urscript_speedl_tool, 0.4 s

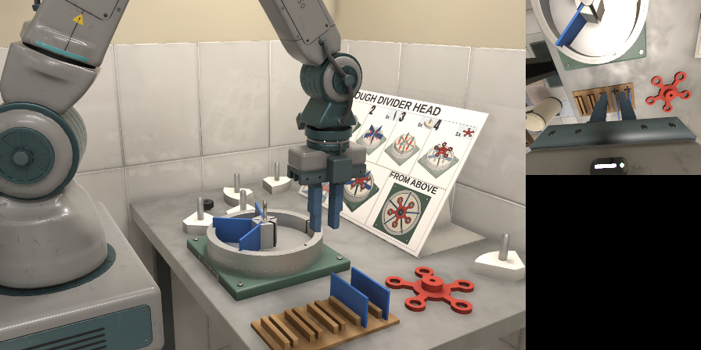R 96 304 735, -1 100 0, 91 0 40, 22. Base. Camera 1257, 0 30 96, 100 0 0

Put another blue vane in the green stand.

speedl(in_tool([-0.150, 0.011, 0.105, 0.00, 0.00, -0.16]), a=5)
rq_move(205)
set_base([0.000, 0.000, 0.000])
